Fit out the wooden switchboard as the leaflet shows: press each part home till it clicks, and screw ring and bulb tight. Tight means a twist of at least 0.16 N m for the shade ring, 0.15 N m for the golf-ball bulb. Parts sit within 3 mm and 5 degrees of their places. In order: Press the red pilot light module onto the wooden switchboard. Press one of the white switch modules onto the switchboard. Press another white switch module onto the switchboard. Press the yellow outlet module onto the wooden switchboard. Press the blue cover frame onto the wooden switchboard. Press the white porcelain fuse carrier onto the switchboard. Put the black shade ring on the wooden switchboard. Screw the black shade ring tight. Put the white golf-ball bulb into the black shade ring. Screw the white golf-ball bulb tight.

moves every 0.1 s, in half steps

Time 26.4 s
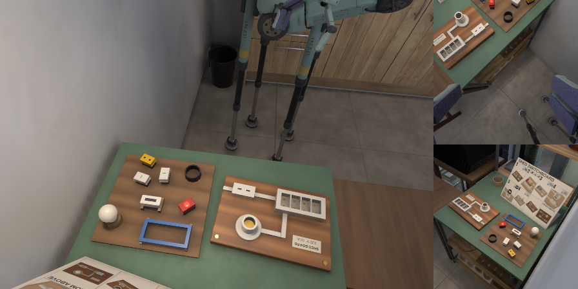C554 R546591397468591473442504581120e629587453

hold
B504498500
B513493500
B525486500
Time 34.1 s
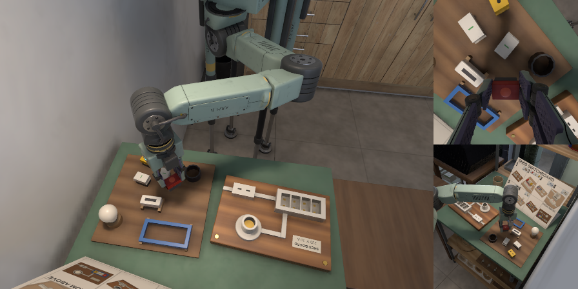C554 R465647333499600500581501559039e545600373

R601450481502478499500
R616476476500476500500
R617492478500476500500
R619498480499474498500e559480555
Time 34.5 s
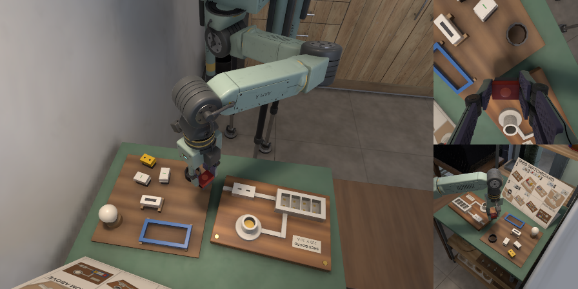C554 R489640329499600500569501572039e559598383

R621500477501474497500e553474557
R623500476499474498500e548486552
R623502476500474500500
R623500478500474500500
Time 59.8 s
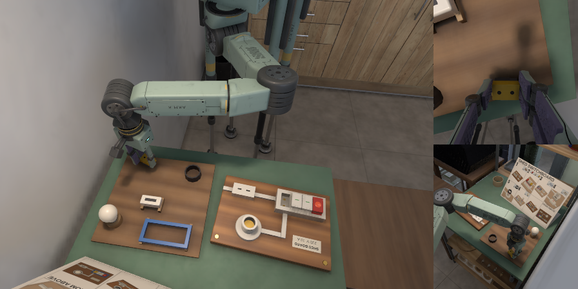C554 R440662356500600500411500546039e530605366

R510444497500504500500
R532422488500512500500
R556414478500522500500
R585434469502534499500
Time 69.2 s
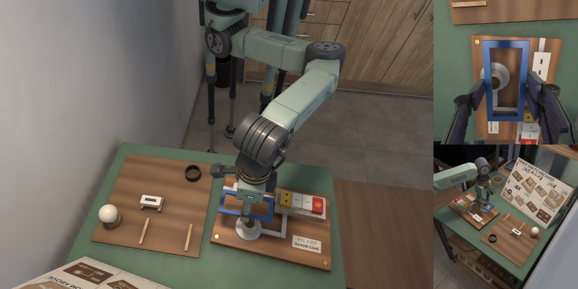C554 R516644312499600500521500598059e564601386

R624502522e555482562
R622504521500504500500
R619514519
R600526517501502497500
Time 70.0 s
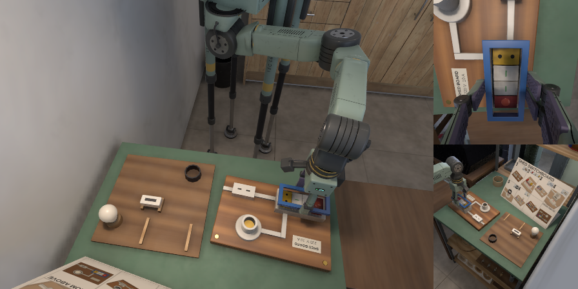C554 R550651318500600500524500597059e579603403

hold
hold
R500506500501502502500
R500514500
R500518500
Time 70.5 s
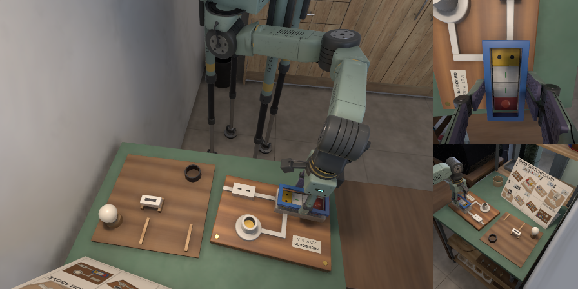C554 R550653318499600500525500597059e579604403

R500516500
R500520500
R500522500
R500524500
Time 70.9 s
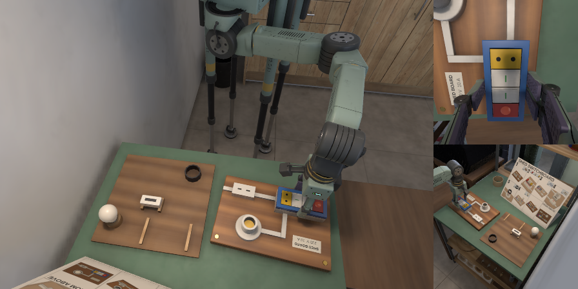C554 R550657318499600500525500597059e579606403

R500524500
hold
hold
R499516498
R499510498
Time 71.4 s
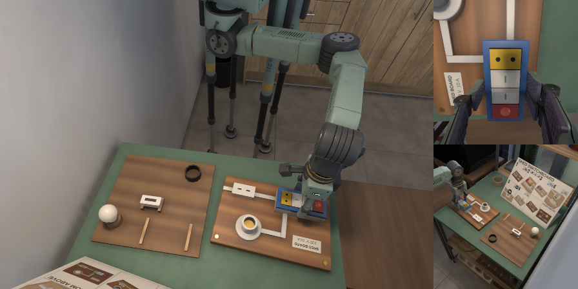C554 R550657318500600500525500597059e579606403

R499502498
R499496498
hold
hold
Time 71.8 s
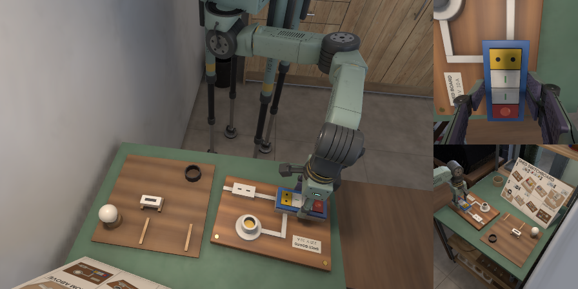C554 R550657318500600500525500597059e579606403

R499496498500500500510
R499496498500500500509
hold
hold
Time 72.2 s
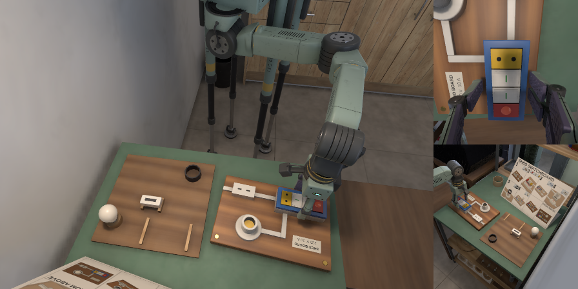C554 R550657318500600500525500597068e579606403

R494486502498496501500
R484464503494492500500
R458456505481480500500
R423468507467464502500
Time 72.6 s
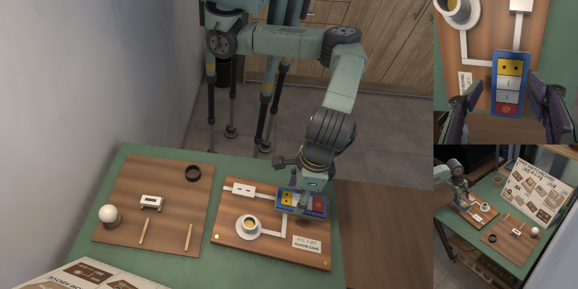C554 R544650319501600490514510598068e580603405

R399484511459452504500
R388496512455448510500
R382500512457446516500e503504503
R374502514465444521500
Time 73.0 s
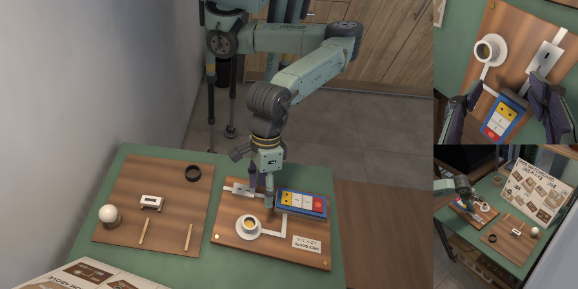C554 R519649321503592460474539588068e582601410

R368504514475444529500
R373504515487446531500
R369504518494446535500
R369504518499446536500
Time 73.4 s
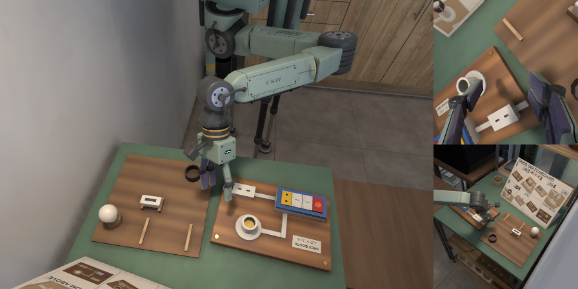C554 R491650324501588452434536566068e573600396

R369506518501448537500
R369504518503446537500
R371506517503446537500
R375508516502450535500
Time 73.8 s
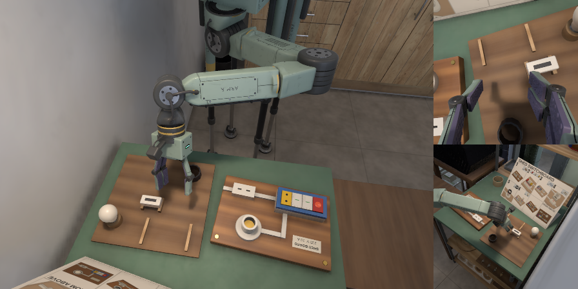C554 R464651328496588453407514534068e556602379

R392516511503458530500
R427528502503470522500
R465528496502484512500
R486514496
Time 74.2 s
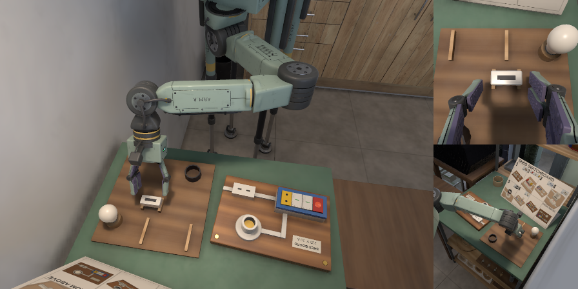C554 R450656328493588453401501515068e543606371

R497504499
hold
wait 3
R502498499
hold
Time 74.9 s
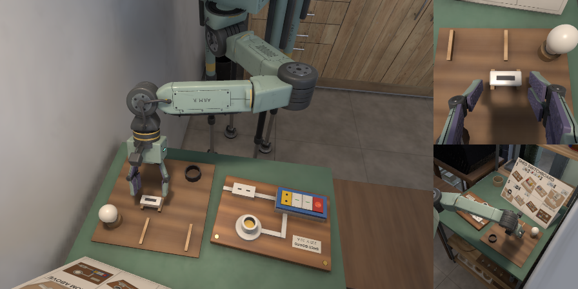C554 R450656328493588453401500516068e543606371

hold
hold
R498514494
R498526488
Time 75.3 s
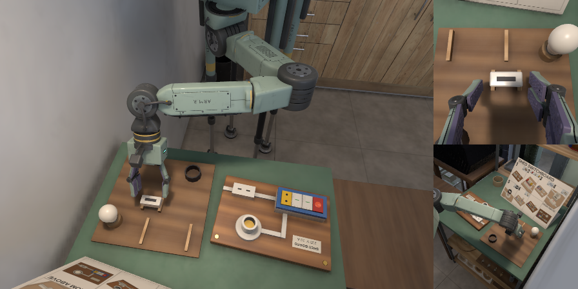C554 R450658327493588453401500515068e543607370

R498530486
R496526489500500500460
R498516492500500500460
R501504496500500500460
